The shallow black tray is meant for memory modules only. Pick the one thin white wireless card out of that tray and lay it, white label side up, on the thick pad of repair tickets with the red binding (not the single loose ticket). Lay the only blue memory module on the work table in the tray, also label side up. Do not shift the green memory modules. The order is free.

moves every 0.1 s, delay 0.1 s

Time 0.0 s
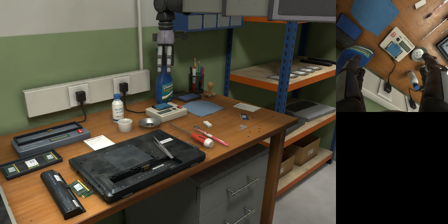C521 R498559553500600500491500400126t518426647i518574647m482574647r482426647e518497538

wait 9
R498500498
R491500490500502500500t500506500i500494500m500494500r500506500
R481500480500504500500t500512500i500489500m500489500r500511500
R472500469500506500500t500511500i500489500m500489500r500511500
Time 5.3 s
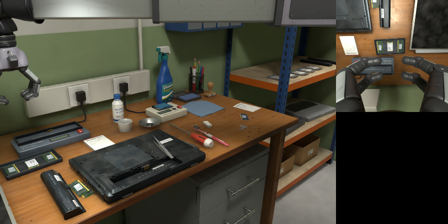C521 R397559442500600500423500436038t518473631i518527631m482527631r482473631e422497441

hold
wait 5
R501500500
hold
hold
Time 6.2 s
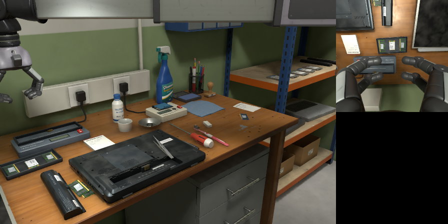C521 R398559445500600500423500436038t518473631i518527631m482527631r482473631e423497443

hold
R500501500
R500505500e500505500
R500511500e500511500
R500518500e500517500
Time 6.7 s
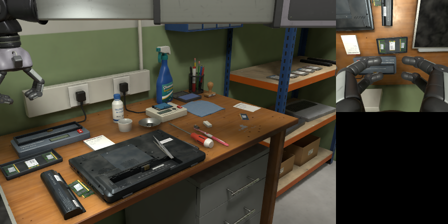C521 R398560445500600500423500436038t518473631i518527631m482527631r482473631e423498443

R500523500e500522500
R500528500e500524500
R500530500e500524500
R500530500e500523500
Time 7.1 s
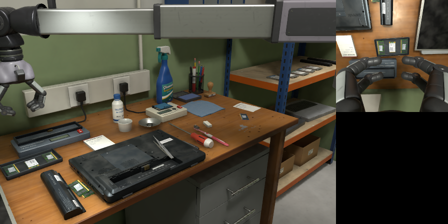C521 R398569445500600500423500436038t518473631i518527631m482527631r482473631e423506443

R500530500e500523500
R500530500e500523500
R500529500e500523500
R500530500e500523500
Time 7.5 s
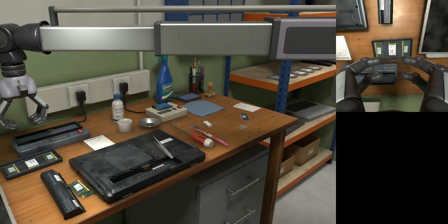C521 R398580445500600500423500436038t518473631i518527631m482527631r482473631e423519443

R500530500e500523500
R499530500e500523500
R500529500e500523500
R500530500e501523500
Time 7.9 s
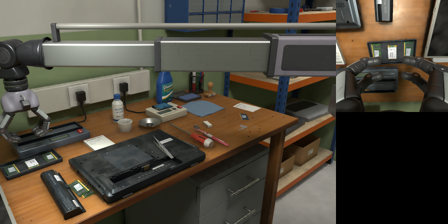C521 R398589445500600500423500436038t518473631i518527631m482527631r482473631e423526443

R500529500e501523500
R500529500e500523500
R500529500e501523500
R500526500e501523500
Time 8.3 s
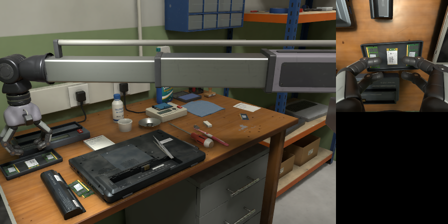C521 R398599445500600500423500436038t518473631i518527631m482527631r482473631e423536443

R500521500e500521500
R500514500e500514500
hold
hold
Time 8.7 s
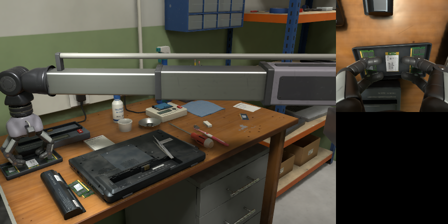C521 R398607445500600500423500436038t518473631i518527631m482527631r482473631e423545443

hold
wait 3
R500501500
R500502500
R500503500
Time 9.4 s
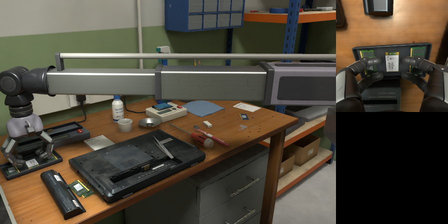C521 R398607445500600500423500436038t518473631i518527631m482527631r482473631e423545443

R500503500
R500504500
R500505500
R500505500
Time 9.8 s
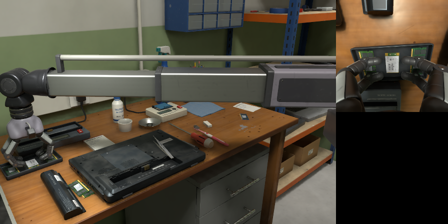C521 R398608445500600500423500436038t518473631i518527631m482527631r482473631e423546443

R500505500
R500504500
R500504500
R500503500
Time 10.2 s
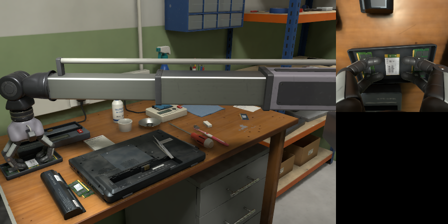C521 R398610445500600500423500436038t518473631i518527631m482527631r482473631e423548443

R500500500
hold
hold
hold
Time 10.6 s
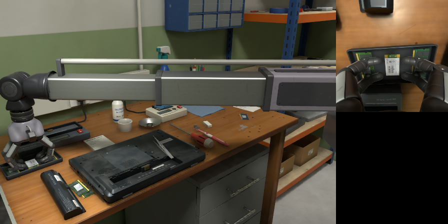C521 R398610445500600500423500436038t518473631i518527630m482527630r482473630e423548443

hold
Rt500504500i500496500m500496500r500504500
Rt500505500i500495500m500495500r500505500
Ri500495500m500495500r500505500
Rt500503500i500495500m500495500r500505500
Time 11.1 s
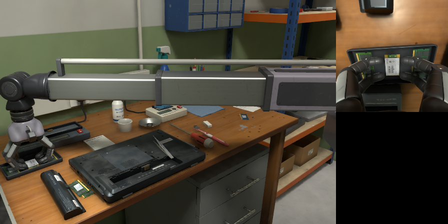C521 R398610445500600500423500436031t518477631i518523630m482523630r482477630e423549443

Ri500495500m500495500r500505500
Rt500502500i500495500m500495500r500505500
Rt500503500i500495500m500500501r500500501
Rt500499500i500499500m500499500r500501500
Rt500501499i500496498m500496498r500504498
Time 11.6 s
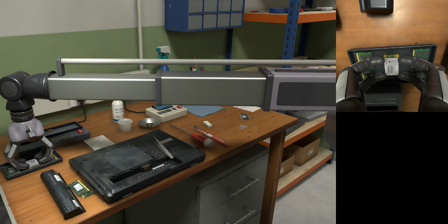C521 R398610445500600500423500436024t518479631i518519631m482520631r482480631e423549443

Rt500502498i500494497m500494497r500507497
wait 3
R500499500
R500498500
hold
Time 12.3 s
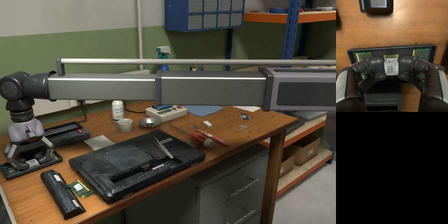C521 R398610445500600500423500436024t518479630i518519631m482520631r482480631e423548443

hold
hold
R500499500
R500494500e500494500
R500486500e500486500
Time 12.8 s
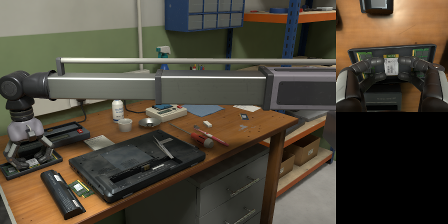C521 R398609445500600500423500436024t518479630i518519631m482519631r482480631e423548443

R500478500e500480500
R500474500e500477500
R500474500e500476500
R500478500e500478500
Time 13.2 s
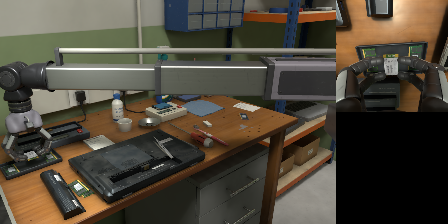C521 R398602445500600500423500436024t518479630i518519631m482519631r482480631e423540443

R500487500e500487500
hold
hold
hold
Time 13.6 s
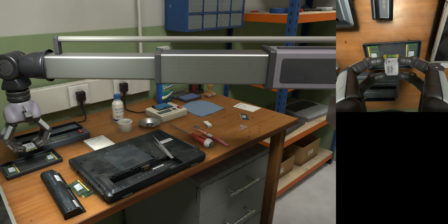C521 R398596445500600500423500436024t518479630i518519631m482519631r482480631e423534443

hold
R510500508
R521500516
R532499525
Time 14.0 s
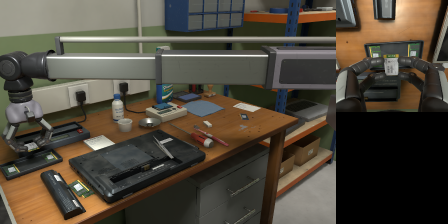C521 R401596447500600500423500436024t518479630i518519631m482519631r482480631e424535444

R537500528
R540500530
R541500531500501500500
R540500531
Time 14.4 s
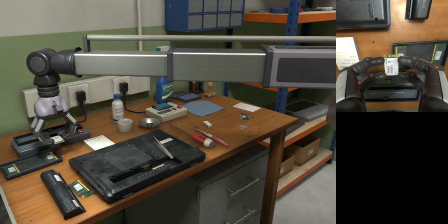C521 R416596459500600500423500436024t518479630i518519631m482519631r482480631e439535454

R540500531
R541500532
R540500530
R533500525
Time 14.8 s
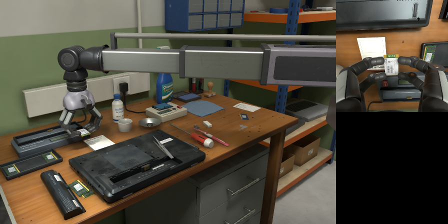C521 R433596472500600500422500437024t518479630i518519631m482519631r482480631e455534466

R524500518
R512500510
hold
hold
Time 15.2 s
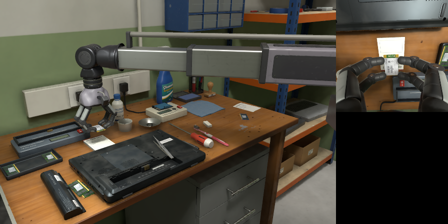C521 R441596478500600500422500437024t518479630i518519631m482519631r482480631e466534473

hold
R500503500
R500509500e500509500
R500518500e500517500
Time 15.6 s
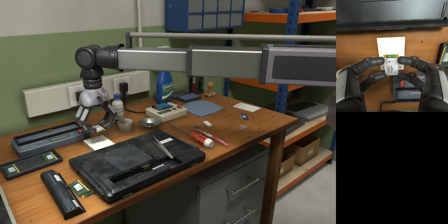C521 R441597478500600500422500437024t518479630i518519631m482519631r482480631e465535473

R500524500e500522500
R500525500e500524500
R500521500e500521500
R500512500e500512500
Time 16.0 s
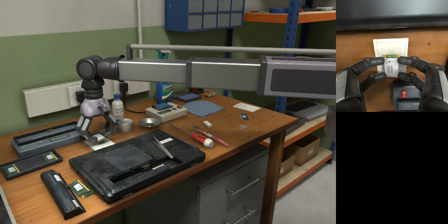C521 R441606478500600500422500437024t518479630i518519631m482519631r482480631e465543473

hold
hold
R500500500
R500501500
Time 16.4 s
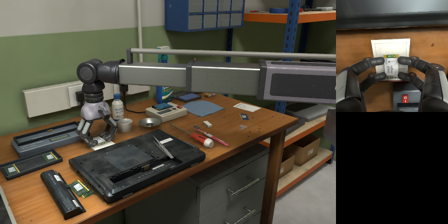C521 R441608478500600500422500437024t518479630i518519631m482519631r482480631e465546473

R500502500
R500503500
R500504500
R500504500
R500504500
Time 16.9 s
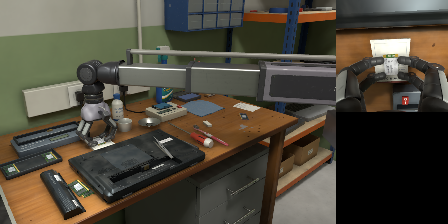C521 R441609478500600500422500437024t518479630i518519631m482519631r482480631e465547473

hold
R499500500
hold
hold
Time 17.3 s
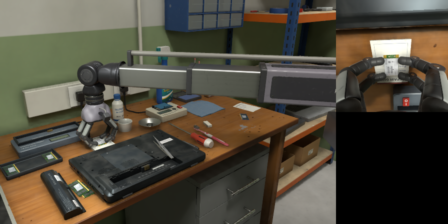C521 R441609478500600500422500437024t518479630i518519630m482520630r482480630e465548473

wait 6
Ri500496499m500496499r500505499
Rt500501500i500499500m500499500r500502500
Rt500499500i500501500m500501500r500499500
Rt500498500i500502500m500502500r500498500
Rt500497500i500503500m500503500r500497500
Rt500497500i500503500m500503500r500497500
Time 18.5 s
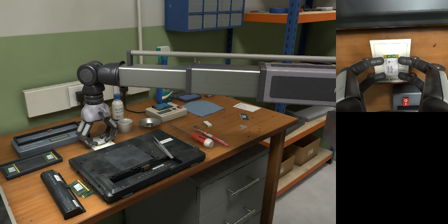C521 R441609478500600500422500437026t518478630i518520630m482520630r482479630e465548473

Rt500495500i500505500m500505500r500495500
Ri500505500r500495500
Rt500498500m500504500r500495501
hold
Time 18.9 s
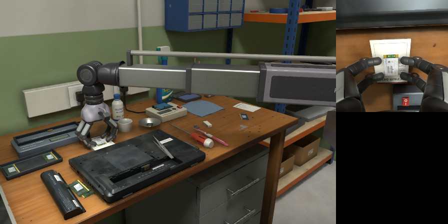C521 R441609478500600500422500437036t518473630i518524630m482525630r482474630e465548473

Ri500502501
Rt500501500m500500501
Ri500501501m500499500
Ri500500501
hold
R500500500m500499500
R500495500r500499502e500494500
R500486500i500500501e500486500
R500477500r500501500e500479500
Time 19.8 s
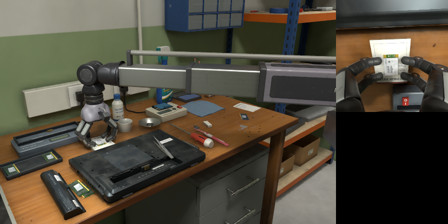C521 R441609478500600500422500437036t518474630i518526630m482525630r482472631e465547473

R500473500m500501501e500477500
R500474500t500500501r500502499e500476500
R500479500e500479500
R500488500i500501500e500488500
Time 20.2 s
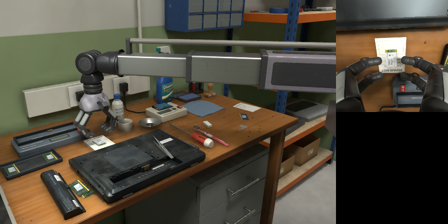C521 R441599478500600500422500437036t518474630i518525631m482525630r482473631e465538473

R500496500
hold
hold
R513500506500502500500t500499500i500501500m500501500r500499500
R527500512500504500500
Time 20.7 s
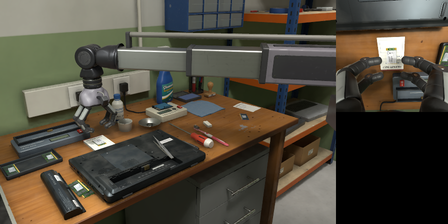C521 R441596478500600500422500437037t518474631i518526631m482526631r482474631e465535473

R541500519500506500500
R548500522500507500500
R552500523500508500500
R553500524500508500500
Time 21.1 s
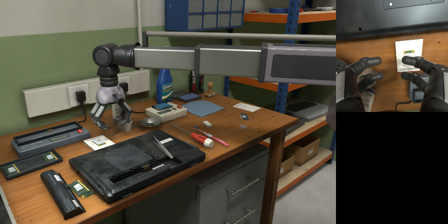C521 R455596485500600500418500443038t518473631i518527631m482526631r482473631e480535479

R552500524500508500500
R552500524500508499500
R551500523501508499500
R551500523501508500500
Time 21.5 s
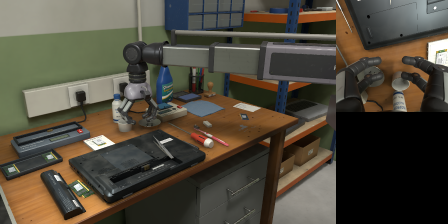C521 R478596496500600499412500453038t518473631i518527631m482527631r482473631e501535487

R552500524500508500500
R552500524500508499500
R552500524500508499500
R552500524500508500500
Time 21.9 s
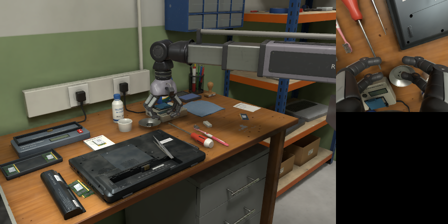C521 R499596506500600500407500464038t518473631i518527631m482527631r482473631e521535495

R552500524500508500500
R551500523501508499500
R552500523501508499500
R553500524500508500500
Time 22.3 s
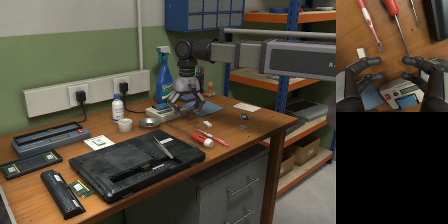C521 R520596516500600500403500475038t518473631i518527631m482527631r482473631e541535502

R553500525500508500500
R552500524500508499500
R552500523501508499500
R553500524501508499500
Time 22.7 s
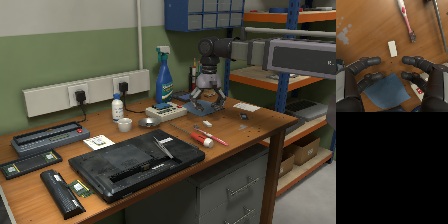C521 R542596526500600499401500486038t518473631i518527631m482527631r482473631e561535510

R552500524500508500500
R552500524500508500500
R552500524500508499500
R551500523501508499500
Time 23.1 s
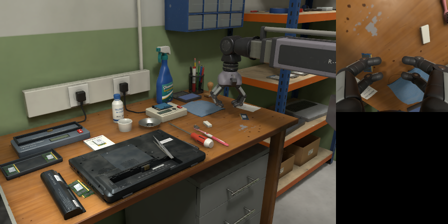C521 R564596536499600499400499497038t518473631i518527631m482527631r482473631e580535517

R541500519501506499500
R529500513500504499500
R516500508500502499500
hold
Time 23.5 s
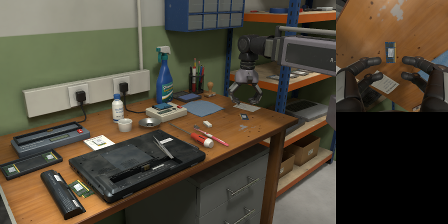C521 R581596544500600500400500507038t518473631i518527631m482527631r482473631e594535523

R501500500
hold
R499500499
R495500493
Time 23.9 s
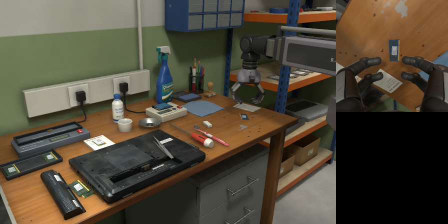C521 R583596545500600500400500507038t518473631i518527631m482527631r482473631e595535523

R493500487
R495500489
hold
hold
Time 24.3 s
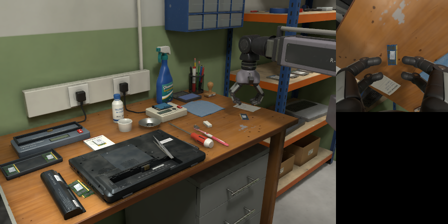C521 R581596541500600500400500507038t518473631i518527631m482527631r482473631e594535520

R500501500
R500505500e500505500
R500513500e500513500
R500521500e500520500
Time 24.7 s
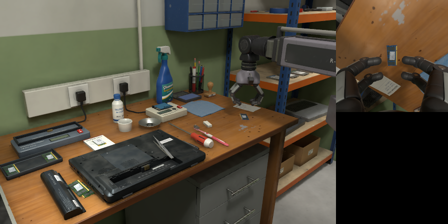C521 R581597541500600500400500507038t518473631i518527631m482527631r482473631e594535520

R500526500e500523500
R500526500e500524500
R500521500e500521500
R500512500e500512500
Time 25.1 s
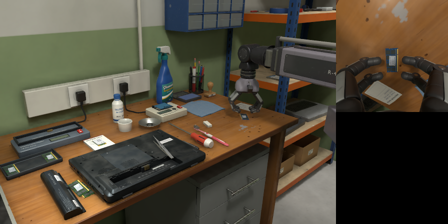C521 R581606541500600500400500507038t518473631i518527631m482527631r482473631e594544520

hold
hold
hold
hold
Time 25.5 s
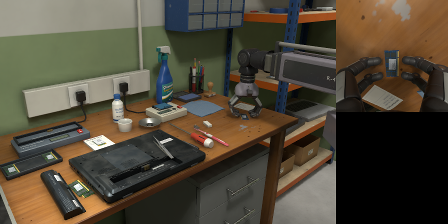C521 R581609541500600500400500507038t518473631i518527631m482527631r482473631e594548520

R500501500
R500503500
R500504500
R500504500
R500504500
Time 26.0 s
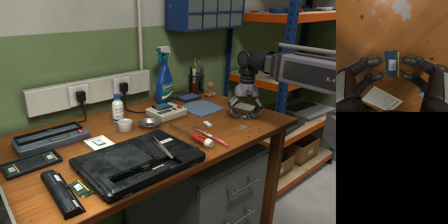C521 R581610541500600500400500507038t518473631i518527631m482527631r482473631e594548520

R500504500
R500504500
R500500500
hold
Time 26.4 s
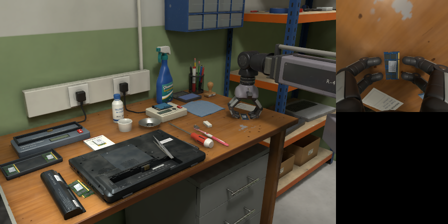C521 R581611541500600500400500507038t518473630i518527630m482527630r482473630e594550520

Rt500500501m500501501
Rm500501501r500500501
hold
Rt500503500i500498501m500499501r500502501
Rt500505500i500495500m500495500r500505500
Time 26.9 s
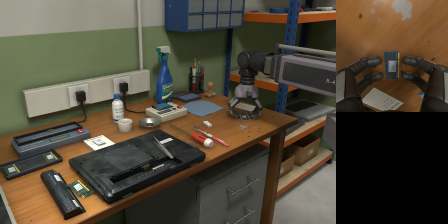C521 R581611541500600500400500507038t518473631i518527630m482527630r482473630e594550520

hold
Rt500503500i500495500m500495500r500505500
Rt500502500i500495500m500495500r500505500
Rt500502500i500495500m500495500r500505500
